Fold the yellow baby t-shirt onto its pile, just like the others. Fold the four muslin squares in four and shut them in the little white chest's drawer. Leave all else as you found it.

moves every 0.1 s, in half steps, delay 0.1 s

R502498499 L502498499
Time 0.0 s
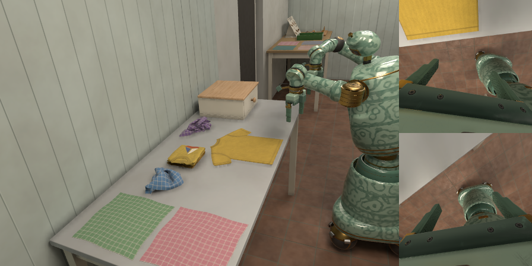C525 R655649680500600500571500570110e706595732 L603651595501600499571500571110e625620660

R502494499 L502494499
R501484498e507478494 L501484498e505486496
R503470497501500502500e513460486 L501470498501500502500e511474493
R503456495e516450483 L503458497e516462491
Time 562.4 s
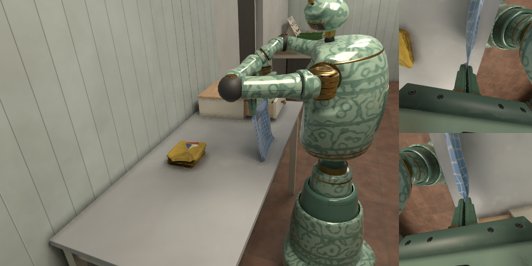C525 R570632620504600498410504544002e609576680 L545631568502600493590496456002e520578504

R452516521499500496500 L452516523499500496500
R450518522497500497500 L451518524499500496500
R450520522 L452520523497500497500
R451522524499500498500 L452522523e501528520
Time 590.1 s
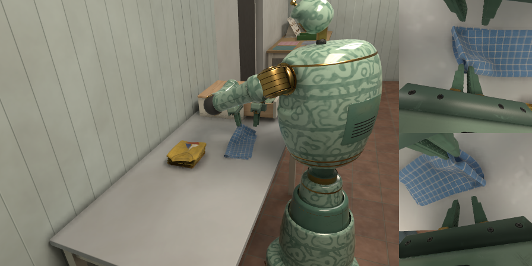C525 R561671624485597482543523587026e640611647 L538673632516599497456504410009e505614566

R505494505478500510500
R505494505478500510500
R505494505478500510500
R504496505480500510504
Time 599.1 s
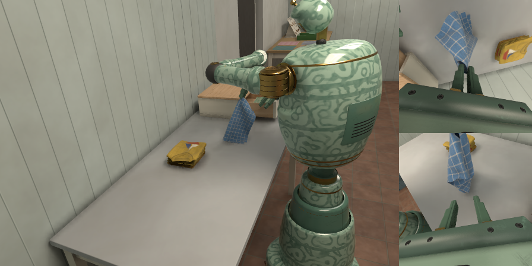C525 R573652645430558458449500586034e680623644 L542631631457590510429474435009e509582581

R497478505500498500500 L504478499510524508500
R499478504500496500503 L504478499512526507500
R500478506 L504476501512526507500e486496487
R497478505500496500500 L502476501512526507500e486488485
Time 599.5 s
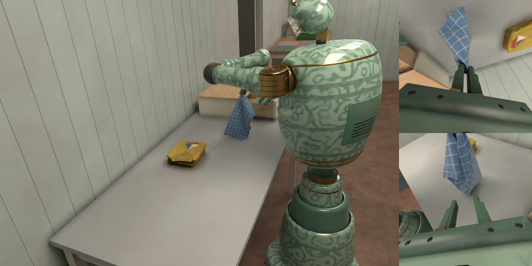C525 R573648646431558457447500585037e679621646 L543627631456587524420475445008e506583579

R497480505 L504476501512526507500
R497480505500498500500 L506476500514528505500
R499482504500498500500 L506478500515528502500
R499480504500496500500 L506478500515528500500
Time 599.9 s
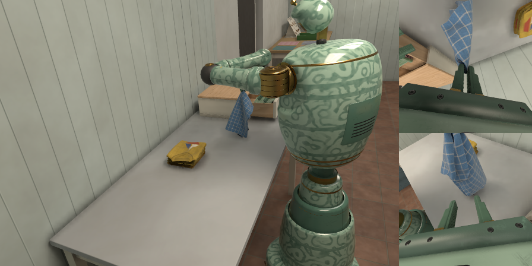C525 R572643648432558455445500584037e678619647 L544621632460581543411477461008e503584575

R499480504 L506478500516526500500
R499482502 L506478500516526500500
R497484505501498502500 L506478500516526500500
R499484504 L506478500515526500500
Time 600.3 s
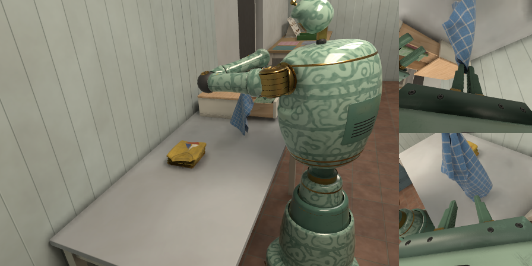C525 R572640649432558454444500583037e676617648 L545617632470576558405481477008e499592569

R499484502500498500500 L506480500515524500500
R499486502500498500500 L506480500514522498500e491540473
R499488502 L506482500512522499500e490538472
R499488502500498500503 L506484500512522499500e490530472
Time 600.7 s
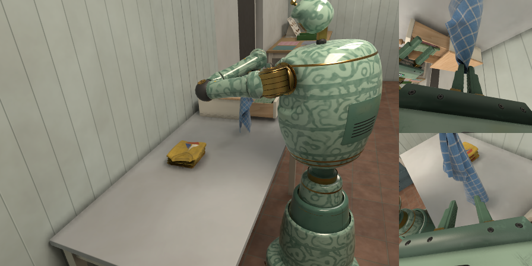C525 R572637649433557453443500582037e676616649 L546613632480571568402483490008e497600563

R501488502 L506484498513520501500
R501490502500498500500 L506486498512518499500
R501490502 L504488499510516499500
R500492500498498501500 L504490499508514500500
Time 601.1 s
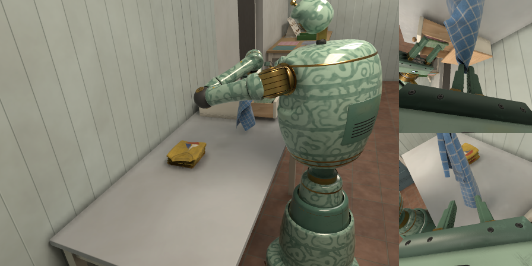C525 R572635650433557452442500581040e675615650 L547610632491565576401483503008e494604558

R500496500 L504492499504510501500
L502496499502504499500
hold
hold
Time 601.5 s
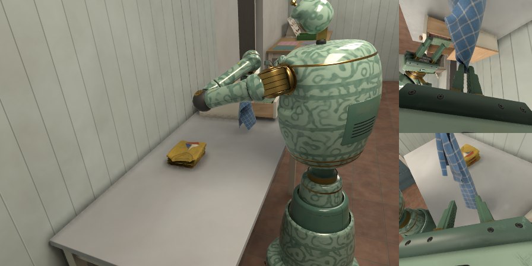C525 R571634650434557451441500581040e674615650 L548609632496562578402483508008e494605556

hold
hold
hold
hold
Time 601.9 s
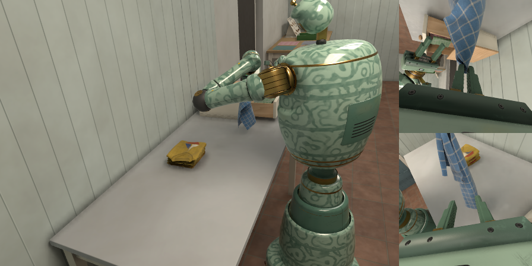C525 R571634650434557451441500581040e674615650 L548609632495562578402483508008e494605556

hold
hold
hold
hold
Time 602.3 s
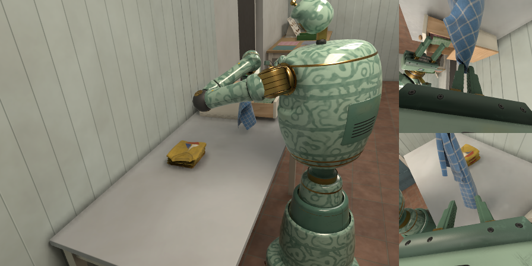C525 R571634650434557451441500581040e674615650 L548609632495562578402483508008e494605556

hold
hold
hold
hold
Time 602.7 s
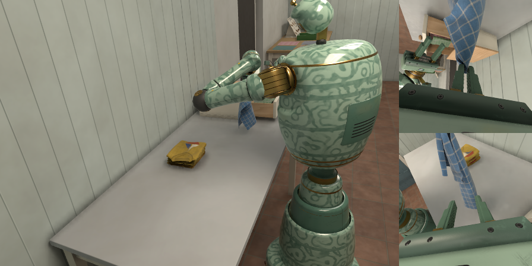C525 R571634650434557451441500581040e674615650 L548609632495562578402483508008e494605556

hold
hold
hold
R500498500502500499540
R500498500502500499540
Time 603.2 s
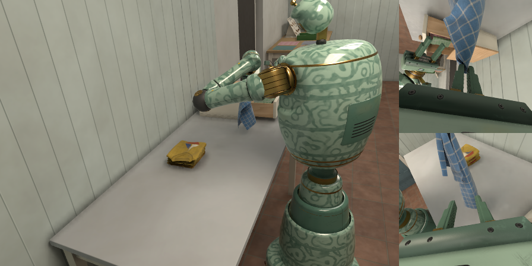C525 R571634650434557452441500581051e674615650 L548609632495562578402483508008e494605556

R501500498500500500533
R501500498
hold
hold
hold
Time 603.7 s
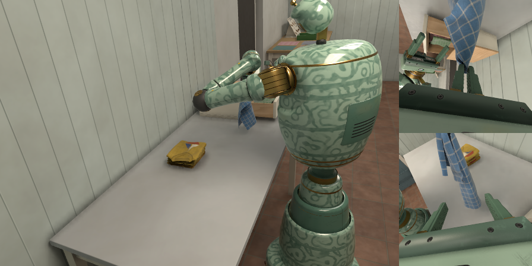C525 R572634650434557452441500581080e674615650 L548609632495562578402483508008e494605556

hold
hold
hold
R499496498500498500495 L502500499492502502500
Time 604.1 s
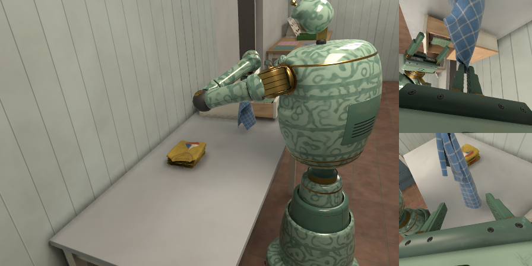C525 R572634650434557452441500581084e674615650 L548609632495562578402483508008e494605556

R501494498500496500489 L500500500487502506500
R501492498500496500500 L499500498481504507500
R503490497500494500492 L499500498477504508500
R503490495500494500500 L499498498475504509500
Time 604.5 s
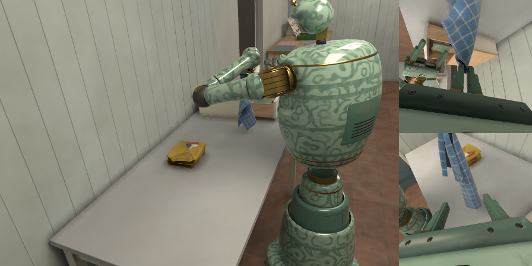C525 R572633650435557450438500579065e674614651 L548609632494571570403480512008e494599560

R503490495500494500492 L499498498473504509500
R501488496500494500500 L499498498473506509500
R501488498500492500492 L498498499472506510500
R503488497500492500500 L498498499472504510500
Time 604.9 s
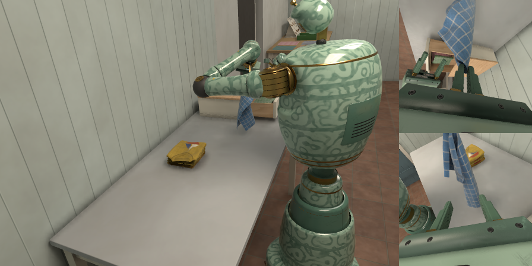C525 R572631649438557446435500576049e672612652 L547609632492583555405477520008e496589565

R503490497500492500492 L498496499472504512500
R503488495500494500500 L499496498474506511500
R503488495500494500494 L497496497473506509500
R503490495500494500500 L497496497475504509500
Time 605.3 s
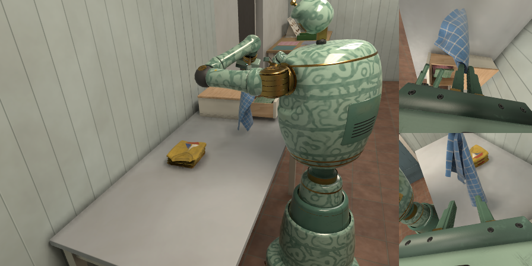C525 R573628648441557443431500572035e671611652 L547608632486592536408475530008e499580570

R503492497500494500495 L498496499477504508500
R501492498500494500500 L499498498479504508500
R501492498 L499498498483502507500
R501494498502498499500 L499498498
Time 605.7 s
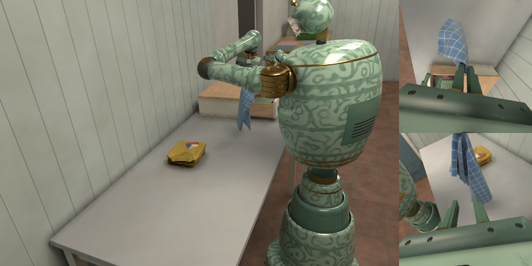C525 R573627648443557441428500570030e670610653 L547608632482595524410474535008e502574574

L499498498496500501500
R499498498
hold
L502498499
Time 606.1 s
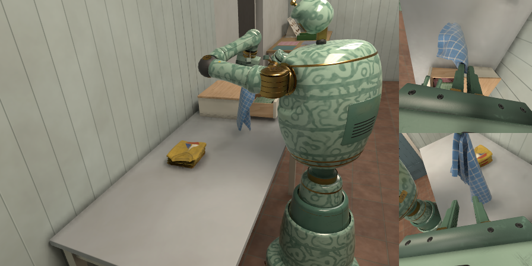C525 R573627648443558441428500569030e670610653 L546608632482596522410475536008e503573574

hold
hold
hold
hold
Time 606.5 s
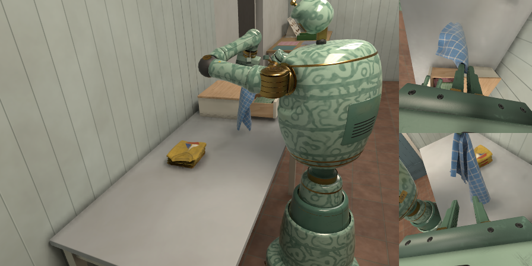C525 R573627648443558441428500569030e670610653 L547608632482596523410475536008e503573574

hold
hold
hold
hold
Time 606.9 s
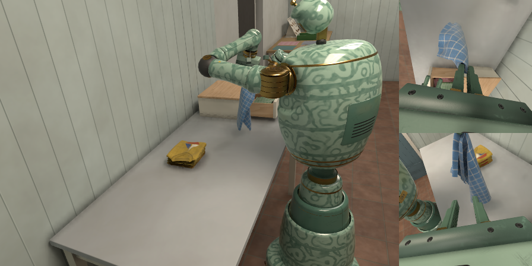C525 R573627648443558441428500569030e670610653 L547608632482596523410475536008e503573574

hold
hold
hold
hold
hold
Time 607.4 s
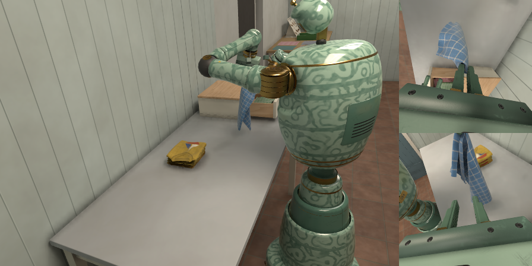C525 R573627648443558441428500569030e670610653 L547608632482596523410475536008e503573574

hold
hold
hold
hold
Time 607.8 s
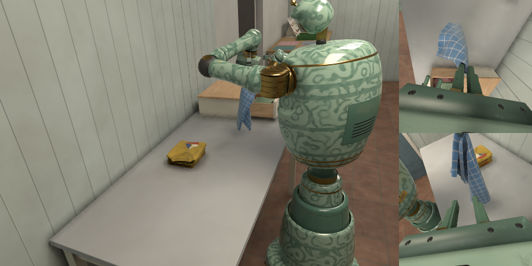C525 R573627648443558441428500569030e670610653 L547608632482596523410475536008e503573574

hold
R489504491500494500497
R476508480498488501495
R465510472500484500500
R463512469500482500500
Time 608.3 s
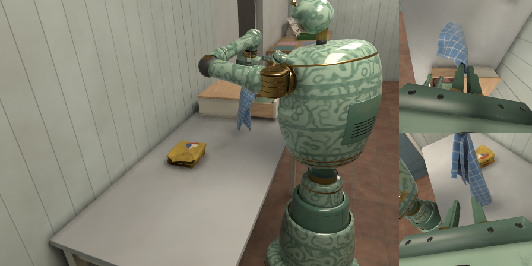C525 R570628645447557438424500565025e664610653 L547608632482596523410475536008e503573574

R461512469500480500500
R461512469500480500496
R464510473500484500500
R471510477500486500500
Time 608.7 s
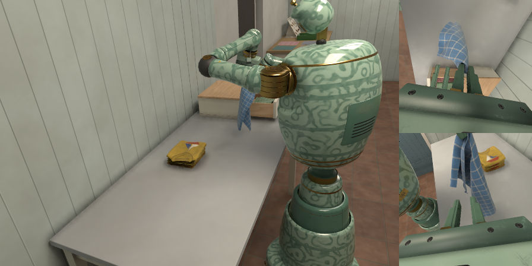C525 R560631639457557430415500553021e651610651 L547608632482596522410475536008e503573574

R484504486
hold
hold
R502500499
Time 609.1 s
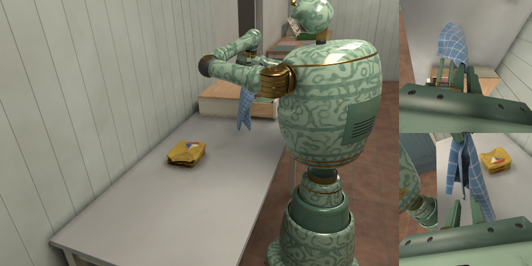C525 R558632637459557429413500550021e648610651 L547608632482596523410475536008e503573574

hold
hold
hold
hold
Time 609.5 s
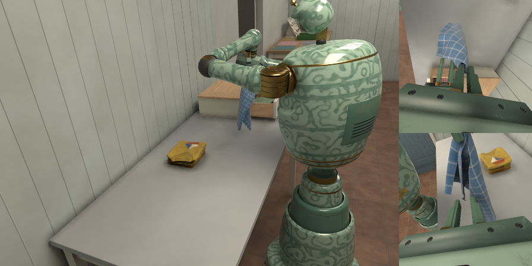C525 R558632637459557429413500550021e648610651 L547608632482596523410475536008e503573574

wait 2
R501500498
R500504492
R498510484
R494514479
